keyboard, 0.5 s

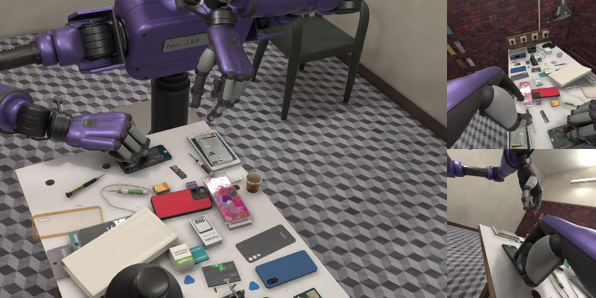R -167 1102 1283, 60 79 13, 80 -59 -10, 0, tips 37 77 141, 30 86 219, 11 76 130, -18 70 116, -39 68 105. L 21 920 1297, -33 92 -23, -62 -3 78, 28, tips 26 -44 218, 27 -120 219, 11 -76 129, -17 -70 116, -38 -69 104. Camera 1126, 5 64 77, 100 -8 0

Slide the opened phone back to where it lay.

R> a1 r12 w2 index -1 -1 -1 L> z39 thumb 0 29 0 index 0 -30 0
